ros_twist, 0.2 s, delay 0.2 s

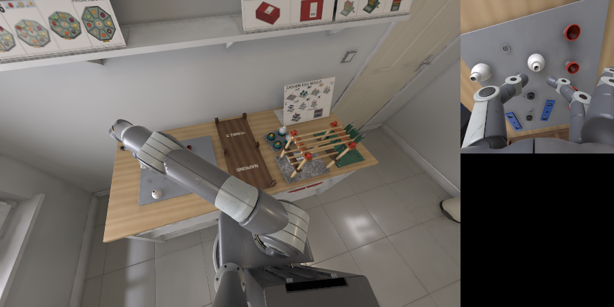R 511 583 130, 5 -1 -100, 99 -11 5, 33, tips 0 -29 176, 30 121 160, 0 27 178, -30 119 162. Base. Head -5 57. Camera 9 151 923, 54 -4 -84, -8 -100 0

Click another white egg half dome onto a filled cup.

twist: {linear: {x: 0.000, y: -0.002, z: -0.102}, angular: {x: 0.00, y: 0.00, z: 0.00}}
gripper: {position: 0.033}
thumb: {thumb_x: 0.000, thumb_y: 0.000, thumb_z: 0.000}
index: {index_x: 0.000, index_y: 0.000, index_z: 0.000}
middle: {middle_x: 0.000, middle_y: 0.000, middle_z: 0.000}
ring: {ring_x: 0.000, ring_y: 0.000, ring_z: 0.000}
cmd_vel: {linear: {x: 0.000, y: 0.000}, angular: {z: 0.00}}
head: {pan: 0.00, tilt: 0.00}
